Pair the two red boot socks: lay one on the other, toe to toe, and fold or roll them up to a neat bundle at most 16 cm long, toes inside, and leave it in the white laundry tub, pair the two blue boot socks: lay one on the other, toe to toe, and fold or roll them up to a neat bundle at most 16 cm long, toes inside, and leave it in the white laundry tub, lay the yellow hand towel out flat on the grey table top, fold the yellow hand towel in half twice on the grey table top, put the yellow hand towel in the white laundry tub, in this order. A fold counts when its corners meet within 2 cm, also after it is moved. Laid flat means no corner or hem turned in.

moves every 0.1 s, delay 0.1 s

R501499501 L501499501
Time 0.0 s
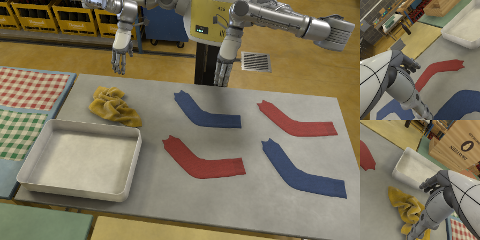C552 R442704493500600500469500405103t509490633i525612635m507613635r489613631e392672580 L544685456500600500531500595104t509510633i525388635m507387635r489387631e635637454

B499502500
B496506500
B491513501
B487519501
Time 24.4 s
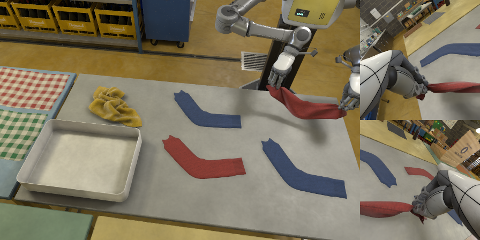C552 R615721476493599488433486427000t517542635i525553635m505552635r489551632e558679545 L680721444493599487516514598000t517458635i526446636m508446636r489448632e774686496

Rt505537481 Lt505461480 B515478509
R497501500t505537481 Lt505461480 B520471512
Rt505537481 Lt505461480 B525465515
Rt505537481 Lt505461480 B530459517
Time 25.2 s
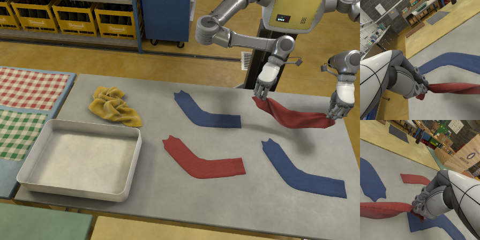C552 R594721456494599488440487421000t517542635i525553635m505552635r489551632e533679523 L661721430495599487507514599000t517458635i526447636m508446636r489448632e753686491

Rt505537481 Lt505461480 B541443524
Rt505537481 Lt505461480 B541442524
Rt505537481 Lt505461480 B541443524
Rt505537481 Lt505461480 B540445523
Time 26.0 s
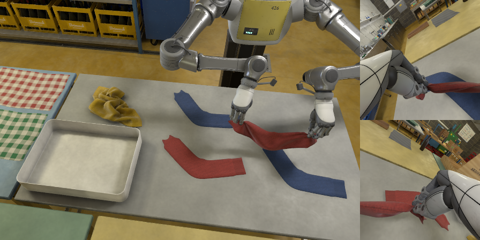C552 R564722422496599487451487414000t517543635i525553635m505552635r489551632e495679479 L634721406497599486494513599000t517458635i526447636m508446636r489448632e717686478

Rt505537481 Lt505461480 B523468514
Rt505537481 Lt505461480 B518474511
Rt505537481 Lt505461480 B513481508
Rt505537481 Lt505461480 B508489504
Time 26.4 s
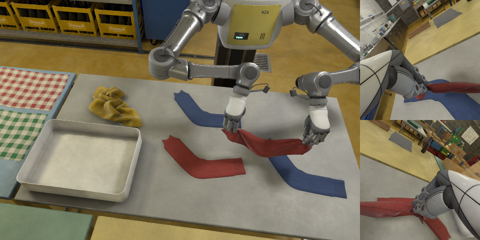C552 R556722412497599487455487412000t517543635i525553635m505552635r489551632e485679465 L628721399497599486490513599000t517458635i526447636m508446636r489448632e706686474

Rt505537481 Lt505461480
Rt505537481 Lt505461480
Rt505537481 Lt505461480
Rt505537481 Lt505461480
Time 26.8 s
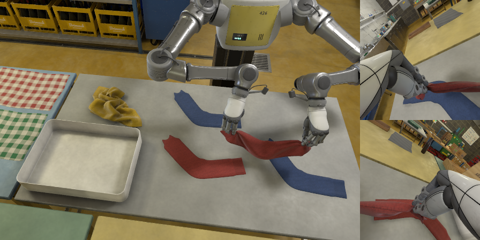C552 R556721411497599487455487412000t517543635i525553635m505552635r489551632e482679463 L627721398497599486489514599000t517458635i526447636m508446636r489448632e704686472

Rt505537481 Lt505461480
Rt505537481 Lt505461480
Rt505537481 Lt505461480
R500499502t505537481 Lt505461480
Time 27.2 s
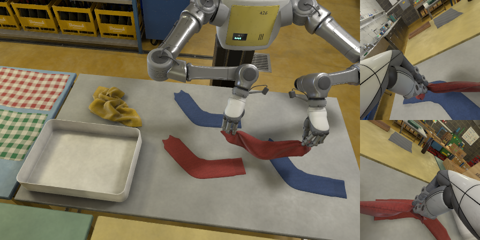C552 R556722411497599487455487412000t517543635i525553635m505552635r489551632e483679463 L627721397497599486489513599000t517458635i526447636m508446636r489448632e704686472

Rt505537481 Lt505461480
Rt505537481 Lt505461480
Rt505537481 Lt505461480
Rt505537481 Lt505461480
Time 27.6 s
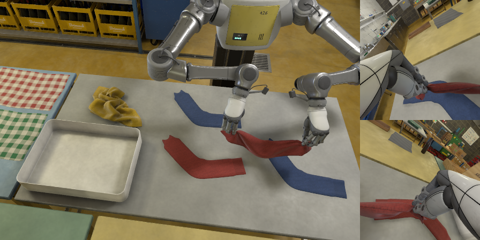C552 R556722411497599487455487412000t517543635i525553635m505552635r489551632e483679463 L627721398497599486489514599000t517458635i526447636m508446636r489448632e704686472

Rt505537481 Lt505461480
Rt505537481 Lt505461480
Rt505537481 Lt505461480
R497499502t505537481 L496499501t505461480
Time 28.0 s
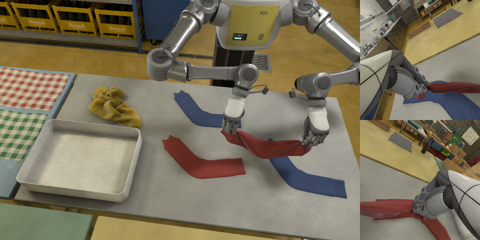C552 R556722411497599487455487412000t517543635i525553635m505552635r489551632e483679463 L627721398497599486489513599000t517458635i526447636m508446636r489448632e704686472

R484499504500501500500t505537481 L483499500500501500500t505461480
R469499506500503500500t505537481 L468499499500503500500t505461480
R454499508500505500500t505537481 L453499498500504500500t505461480
R446499510500506500500t505537481e460493528 L444499498500505500500t505461480e458502476
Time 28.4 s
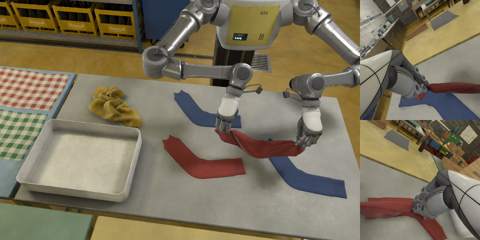C552 R547722412496599487453487413000t517543635i525553635m505552635r489551632e477679466 L618722397497599487492513599000t517458635i526447636m508446636r489448632e699687469

R443499511500506500500t505537481e459490533 L441498498499506500500t505461480e456501477
R443499511500505500500t505537481e461490535 L442498498499506500500t505461480e455501480
R444499511500505500500t505537481e463489537 L443499497500505500500t505461480e452501482
R445498511500506500500t505537481e467488538 L443499497500505500500t505461480e450500484
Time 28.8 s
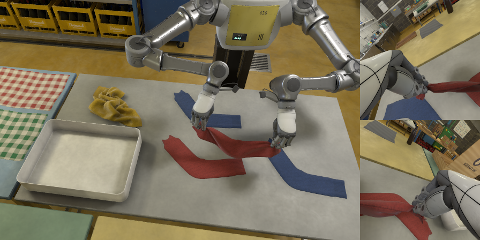C552 R523722416495599487446487417000t517543635i525553635m505552635r489551632e460675479 L593721395496599487500513599000t517458635i526446636m508446636r489448632e681688460

R445499511500506500500t505537481e470487539 L443499497499505501500t505461480e451499487
R447499510500506501500t505537481e475486537 L446499497499505501500t505461480
R457498509500505501500t505537481 L456499498499504501500t505461480
R470498507t505537481 L469498499499503501500t505461480
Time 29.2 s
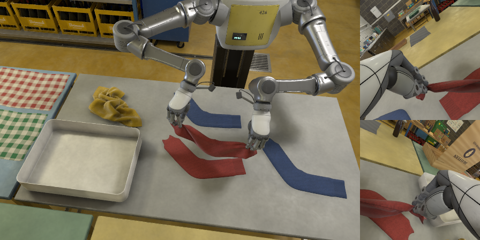C552 R498721421494599488438487422000t517543635i525553635m505552635r489551632e444668500 L567721393495599487508513599000t517458635i526446636m508446636r489448632e657686453

R486499504500502500500t505537481 L486500500t505461480
Rt505537481 Lt505461480
R501499501t505537481 Lt505461480
R501499501t505537481 Lt505461480
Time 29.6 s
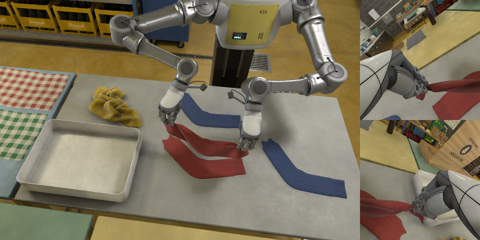C552 R494722421494599488437487423000t517543635i525553635m505552635r489551632e443667503 L563721393494599487509514599000t517458635i526446636m508446636r489448632e653687453

Rt505537481 L500498501500501500500t505461480
Rt505537481 Lt505461480
R501498501t505537481 Lt505461480
Rt505537481 Lt505461480
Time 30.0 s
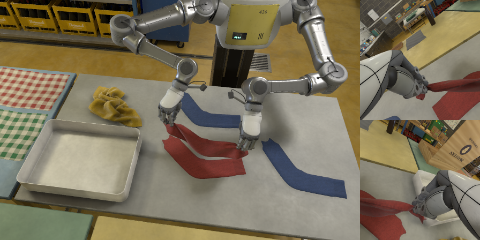C552 R493722421494599488437487423000t517543635i525553635m505552635r489551632e443667503 L562721393494599487510514599000t517458635i526446636m508446636r489448632e653686453

R502498501t505537481 Lt505461480
Rt505537481 Lt505461480
Rt505537481 Lt505461480
Rt505537481 Lt505461480
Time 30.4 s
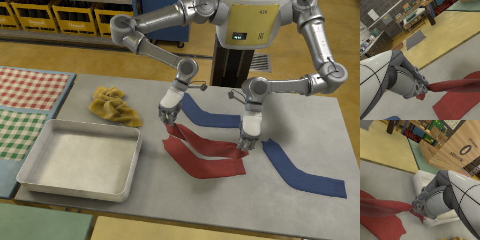C552 R494721421494599488437487423000t517543635i525553635m505552635r489551632e443667503 L563721393494599487510514599000t517458635i526446636m508446636r489448632e653686453

Rt505537481 Lt505461480
Rt505537481 Lt505461480
R498499494498500501500t505537481 L499500494498500501500t505461480
R494500482495499502500t505537481 L495501483496499502500t505461480
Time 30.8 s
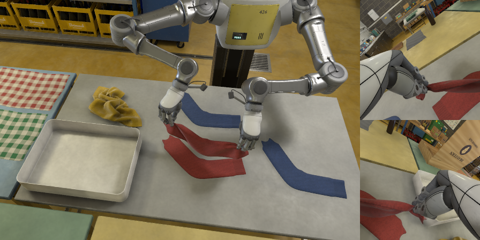C552 R494721421494599487437487423000t517543635i525553635m505551635r489551632e443667503 L563721392494599487510514599000t517458635i526446636m508446636r489448632e653686453

R490502467492499503500t505537481 L489502470492499503500t505461480
R486503456489499504500t505537481 L484503459489499504500t505461480
R486510457489499505500t505537481 L485510460489500505500t505461480e477509502
R490521468491499504500t505537481 L489520470491500504500t505461480e481514504
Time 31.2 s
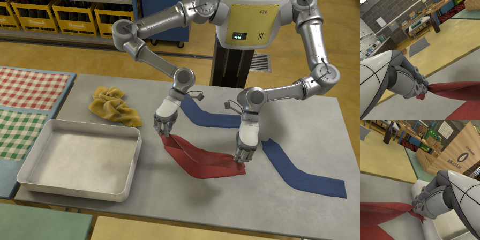C552 R488723405490597476439475425000t517543635i525553635m505551635r489551632e444671500 L557723378490597476508525597000t517458635i526446636m508446636r489448632e647688453

R499528491496500502500t505537481e506519494 L499528492496500502500t505461480e492517504
R509530516502500499500t505537481e501514501 L508530516502500500500t505461480
R514530531507500497500t505537481e499510504 L514531531507500497500t505461480
R515531534510500496500t505537481e499510504 L515531535510500496500t505461480
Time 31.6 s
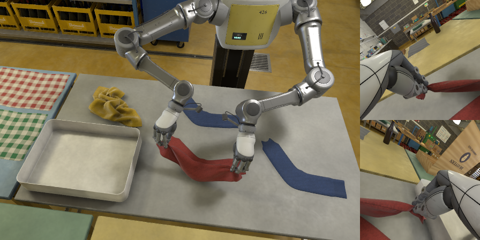C552 R488735404489596475439473425000t517543635i525553635m505551635r489551632e446678497 L557735377489596474507527596000t517458635i526446636m508446636r489448632e645694454

R513534530511500495500t505537481e500512503 L513534531511500496500t505461480
R511536525510500495500t505537481e501511501 L511537525511500496500t505461480
R509536522510500496500t505537481 L509536522510500496500t505461480
R508532519510500496500t505537481 L508532520510500496500t505461480
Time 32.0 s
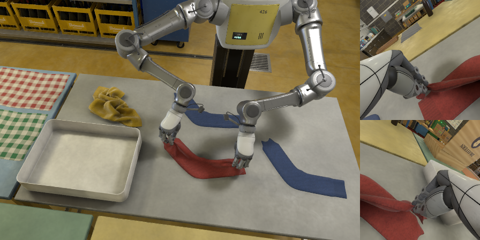C552 R494750417495599489438488422000t517543635i525553635m505552635r489551632e446682499 L562750389495599489509512599000t517458635i526446636m508446636r489448632e649700457

R507524516508500497500t505537481 L507524516508500496500t505461480
R505515511505500498500t505537481 L505516511506500497500t505461480
R503507506503500499500t505537481 L503508507t505461480
R502502503t505537481 L502502503t505461480
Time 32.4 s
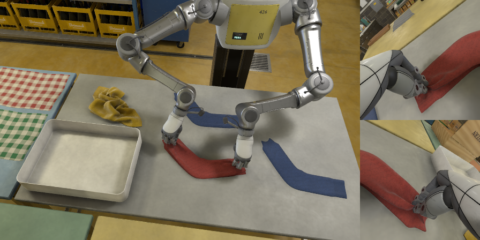C552 R496760423499600499438499422000t517543635i526553636m505552635r489551632e446686500 L565760395500600499509501600000t517458635i526447636m508446636r489448632e649704458

R501499501501500500500t505537481 L502499501501500500500t505461480
Rt505537481 Lt505461480
Rt505537481 Lt505461480
Rt505537481 Lt505461480
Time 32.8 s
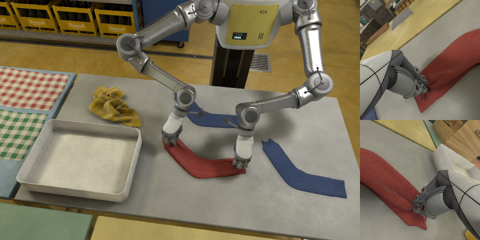C552 R496760423499600501438500422000t517543635i526553636m505552635r489551632e447686499 L565760396500600500509500600000t517458635i526447636m508446636r489448632e650705458

Rt505537481 Lt505461480
Rt505537481 Lt505461480
Rt505537481 Lt505461480
Rt505537481 L502499501t505461480
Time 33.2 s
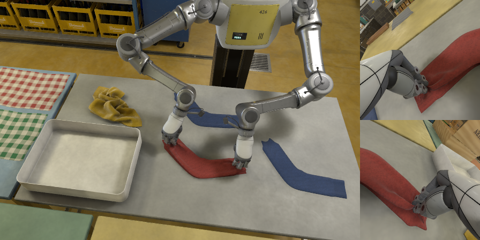C552 R496760423499600501438500422000t517543635i526553636m505552635r489551632e447686499 L565760396500600500509500600000t517458635i526447636m508446636r489448632e650705458

Rt505537481 Lt505461480
Rt505537481 Lt505461480
Rt505537481 Lt505461480
Rt505535482i494480490m501490494 Lt505462481i493520490m497511494
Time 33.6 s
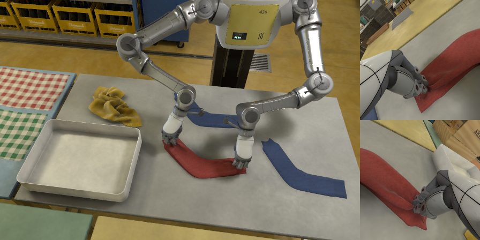C552 R496760423499600501438500422000t517543635i526553636m505552635r489551632e447686499 L565760396500600500509500600000t517458635i526447636m508446636r489448632e650705458

Rt502521490i497492496m501500498r499508501 Lt502477490i496509496m498501497r499492501
Rt498496498i500512501m502515501r499522502 Lt498504498i500488500m500489499r499478502
Rt496479500i501522501m501526501r500525501 Lt496522500i500477500m502477501r500475501
Rt496474501i500524499m501524501r501522500 Lt496526500i500476499m501479500r501478500
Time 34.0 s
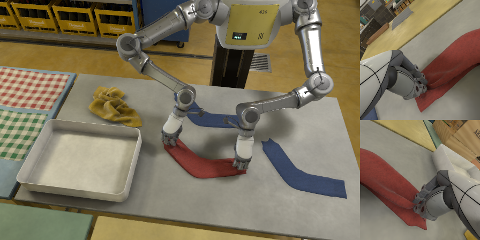C552 R496760423499600501438500422001t517543633i525561636m506561635r488567633e447686499 L565760396500600500509500600001t517457633i526440636m506440634r488433633e650705458

Rt497481501i499517499m500515500r501510498 Lt497518500i499483499m500485500r501490498
Rt499494500i499507499m500505499 Lt499505499i499494499m500492500
Li499499500
hold
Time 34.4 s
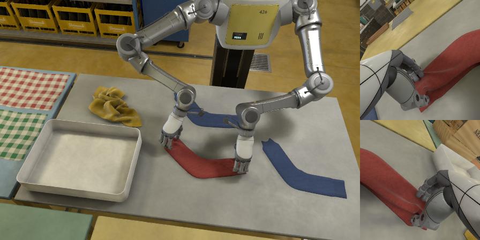C552 R496760423499600501438500422044t514520634i525581635m506581635r489581631e447686499 L565760396500600500509500600044t514480634i525419635m507420635r489419631e650705458

hold
R501497501 L501496501
R501488501 L502483501
R501478502500497500500 L508469502500502500500
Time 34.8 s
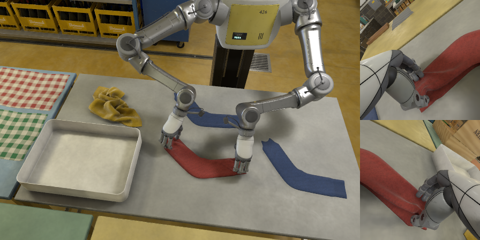C552 R496760423499600501438500422044t514521634i525581635m506581635r489581631e447686499 L565759396500600500509500600044t514479634i525419635m507419635r489419631e650705458

R500473502500486500500 L526464503500509500500e534479495
R499474503500476500500 L545467505500515500500e555477499
R499481504500469500500 L557471506500518500500e566477506
R498488504500466500500 L562474506500520500500e568477513
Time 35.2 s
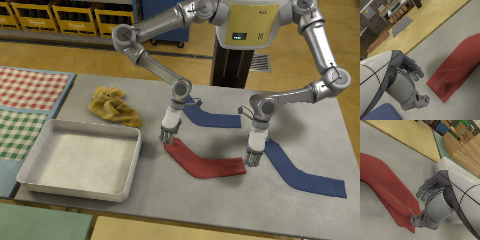C552 R495750423499600501459500409044t514521634i525581635m506581635r489581631e443678504 L578745397500600499524501597044t514479634i525419635m507419635r489419631e664697457

R497493504500465500500 L563476506501521500500e566475518
R496494504500465499500 L562476506501521500500e562472522
R496494504499464499500 L563477507501521500500e556468524
R497493504500464499500 L563476506501521501500e551466527
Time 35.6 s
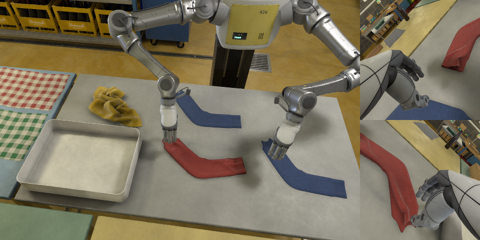C552 R494747425498600500516500401044t514521634i525581635m506581635r489581631e437666515 L607734400500600499555500584044t514479634i525419635m507419635r489419631e698683467

R497493504500465499500 L563476506501521501500e546464529
R497493502500467499500 L562477506501520500500
R497495502500474499500 L555479505501518500500
R499495501500482500500 L544482504500514500500
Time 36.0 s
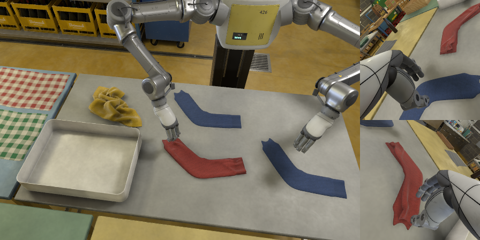C552 R493744426499600500555500417044t514521634i525581635m506581635r489581631e438658516 L629726402500600500574500567044t514479634i525419635m507419635r489419631e712672477

R500497501500490500500 L525490503500508500500
hold
R500500501500500500500
L500499500501500500500
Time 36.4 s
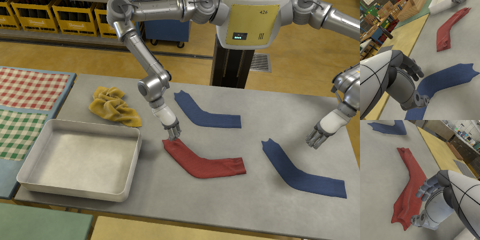C552 R493744426500600500565500424044t514521634i525581635m506581635r489581631e438655515 L638723403500600500581500559044t514479634i525419635m507419635r489419631e718667483

hold
hold
hold
hold
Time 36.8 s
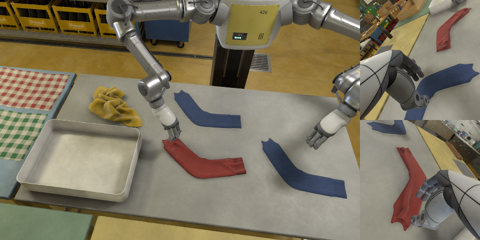C552 R493744426500600499565500424044t514521634i525581635m506581635r489581631e438655515 L638722402500600500581500559044t514479634i525419635m507419635r489419631e717667482

L500500502
hold
hold
R500500502i500499500
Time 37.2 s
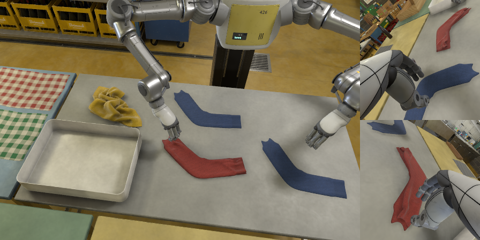C552 R493744426500600500565500424044t514521634i525581635m506581635r489581631e438655515 L638723403500600500581500559044t514479634i525419635m507419635r489419631e717667482

R499505502498500499500t500497500i500503500m500503500r500503500
R499510503497499497500t499494500i500506500m500507500r500507500
R498517504495499496500m500506500
R497521504494499496500
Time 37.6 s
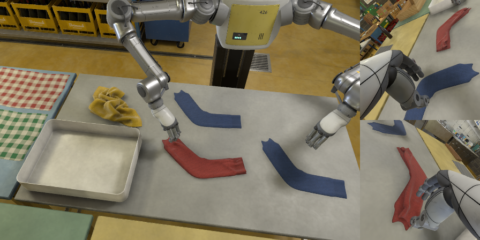C552 R492748426503600495566495425054t513516634i525586635m506587635r489587631e438657516 L638723403500600500581500559044t514479634i525419635m507419635r489419631e717667482

R498523504495499496500
R499522503496499496500
R499520502
R500518501
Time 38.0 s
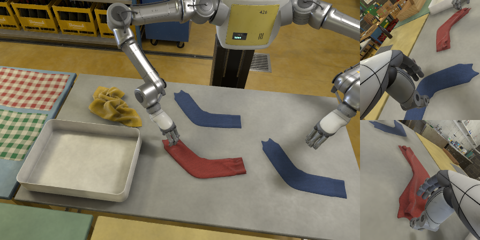C552 R491757427508599490566487426056t513515634i525587635m506587635r489588631e437661516 L638723403500600500581500559044t514479634i525419635m507419635r489419631e717667482

R501513501
R501509501
hold
R500503501
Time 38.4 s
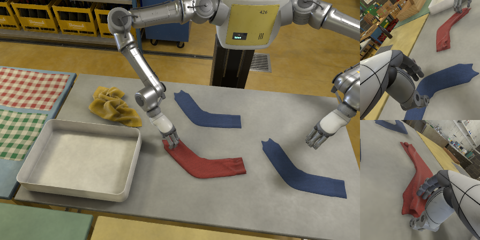C552 R491762427508599490566487426055t513515634i525587635m506587635r489588631e437666515 L638722403499600500581500559044t514479634i525419635m507419635r489419631e717667482

hold
Rt500499500
Rt501503500i500498500m500499500r500498500
R501503500t501506500i500495500m500495500r500495500
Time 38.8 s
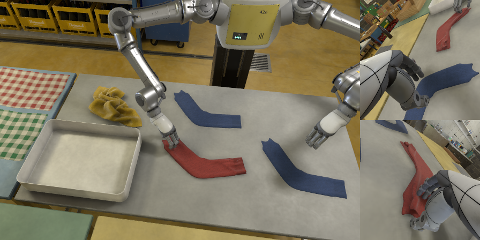C552 R491762427508599490566488426056t513515634i525586635m506587635r489588631e437666515 L638723403499600500581500559044t514479634i525419635m507419635r489419631e717667482

R502503499t501505500
R502503499i500495500m500495500r500495500
R503503498i500495500m500495500r500495500 L500500500
R503503498t501505500i500495500m500495500r500495500
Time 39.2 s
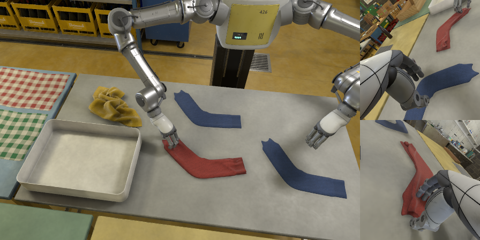C552 R492762426507599490566488426048t513516634i525580635m506581635r489581631e438666514 L638723403500600500581500559044t514479634i525419635m507419635r489419631e717667482

R503502498t501505500i500495500m500495500r500495500
R503502498i500495500m500495500r500495500
R503502498t501506500i500495500m500496500r500495500
R503502498i500495500m500495500r500495500
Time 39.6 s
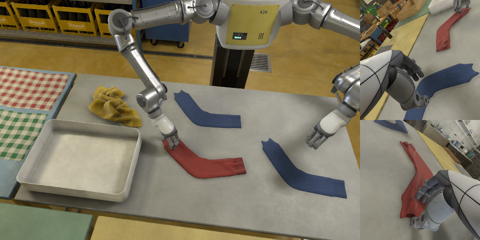C552 R493762425507599491566488426041t513517634i525574635m506575635r489575631e438667514 L638723403500600500581500559044t514479634i525419635m507419635r489419631e717667482

R503502498t501506500i500495500m500496500r499495500
R503502498t501506500i500495500m500495500r499495500
R503502498t501506500i500495500m500495500r500495500
R503502498t501507500i500495500m500495500r500495500
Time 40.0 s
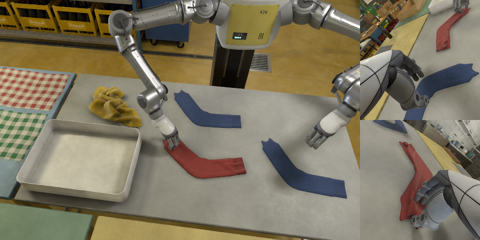C552 R494762424507599490566488426031t514521634i525568635m506569635r488569631e438668513 L638723403500600500581500559044t514479634i525419635m507419635r489419631e717667482

R503502498t501507500i500495500m500495500r500495500
R503502499t501507500i500495500m500495500r500495500
R503502499t501507500i500494500m500495500r500495500
R503502498t501507500i500494500m500495500r500495500
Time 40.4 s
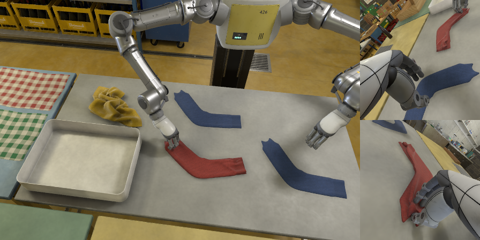C552 R494762423508599490566488426020t515526634i525562636m506563635r489562631e438668512 L638723403500600500581500559044t514479634i525419635m507419635r489419631e717667482

R503502498t501507500i500494500m500495500r500495500
R503502498t501507500i500494499m500495500r500495500
R503502499t501507500i500494499m500495500r500494500
Rt501507500m500495500r500495500
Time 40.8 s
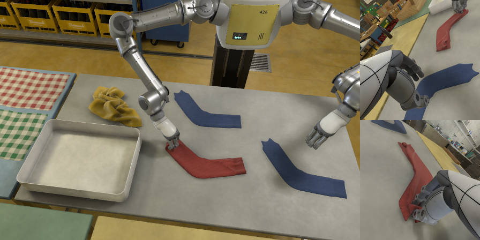C552 R496762422508599490566487426005t516533635i525554635m506556635r488556632e439669511 L638723403500600500581500559044t514479634i525419635m507419635r489419631e717667482

Rt501508500m500495500
Rt502509499
R500502501t501507499i499500500m500498499
Rt502520494i497492497m499493497
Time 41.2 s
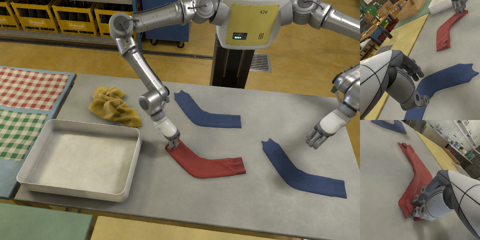C552 R496762422508599490566487426001t516536636i526553635m507554637r488552632e439669511 L638723403500600500581500559044t514479634i525419635m507419635r489419631e717667482

Rt504532487i495485493m499489494
Rt505541481i494479490m499486493
Rt505540481i493481491
Rt505540481i492483492
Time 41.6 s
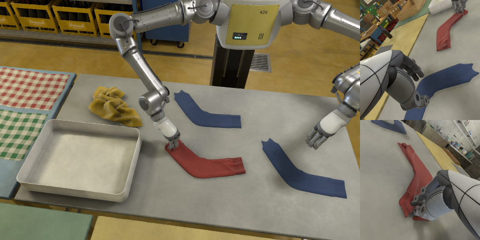C552 R496762421508599490566487426000t516538635i526551635m505553636r488552632e439670511 L638723403500600500581500559044t514479634i525419635m507419635r489419631e717667482

Rt505539481i493482491
R503496499503499503500t505539481
R506487497506497506500t505539481e509481480 Le498501497
R513477493509494510500t505539481e514473471
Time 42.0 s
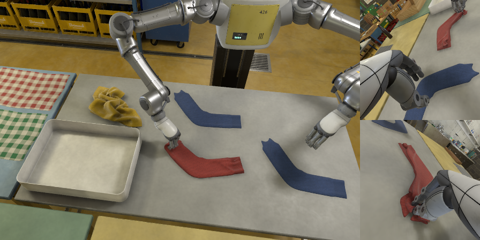C552 R497760421504600494568492427000t517539635i526552635m504552636r488552632e440666508 L638723403500600500581500559044t514479634i525419635m507419635r489419631e717667482

R520469490512491513500t505538481
R527467489513487514500t505538481
R530468488511484514500t505538481
R532473486510482513500t505538481
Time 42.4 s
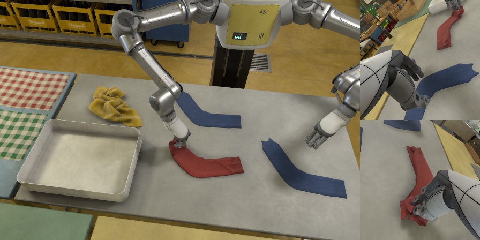C552 R504749417488599507577514438000t517539635i526552635m504551636r488551632e446658497 L638723403500600501581500559044t514479634i525419635m507419635r489419631e717667482

R534478486509482514500t505538481
R536484485508482514500t505538481
R537489485507483514500t505538481e546496454
R532493487505485512500t505538482
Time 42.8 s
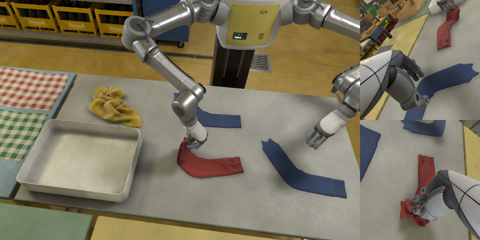C552 R517741411466593513585537463000t517540635i527552635m504551636r488551632e460655480 L638723403500600500581500559044t514479634i525419635m507419635r489419631e717667482

R523494491503489509500t505538482
R513496496502494505500t505538481
R504498500501498502500t505538481
Rt505538481
